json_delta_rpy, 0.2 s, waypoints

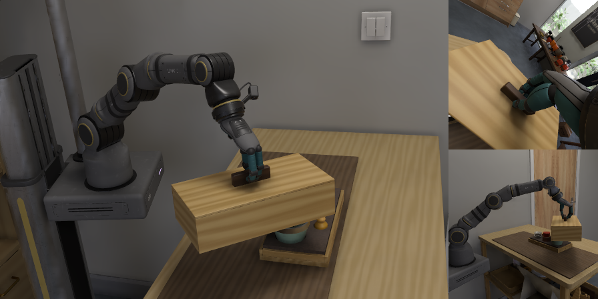R 496 -412 246, 0 6 -100, 48 -88 -6, 9, tips 13 29 106, 18 51 105, 4 50 104. Base. Camera 576 -1406 767, -12 90 -42, 99 9 -8

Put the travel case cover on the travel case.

{"arm": {"position": {"x": 17.9, "y": 28.4, "z": 2.5}, "rotation": {"roll": 0.1, "pitch": -0.3, "yaw": 12.8}, "grip": 0.00, "thumb": {"thumb_x": 0.3, "thumb_y": 16.0, "thumb_z": -5.2}, "index": {"index_x": -0.7, "index_y": -8.6, "index_z": -3.0}, "middle": {"middle_x": 0.5, "middle_y": -7.2, "middle_z": -3.2}}, "base": {"forward": -0.1, "left": -0.1, "turn_left": 0.0}}
